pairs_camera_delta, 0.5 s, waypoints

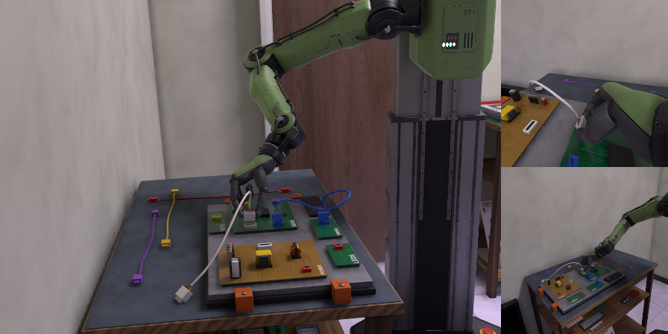R -2 100 1207, 6 95 -31, -100 4 -6, 10, tips 15 30 124, 16 65 125, 7 45 62, -11 43 56. Base. Camera 1271, -5 -96 -27

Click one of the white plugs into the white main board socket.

position x=+1 y=+4 z=-1 grip=-10 thumb thumb_x=+1 thumb_y=+9 thumb_z=-2 index index_x=+1 index_y=-9 index_z=-2 middle middle_x=+0 middle_y=+0 middle_z=+0 ring ring_x=+0 ring_y=+0 ring_z=+0 | base forward=+0 left=+0 turn_left=+0.0
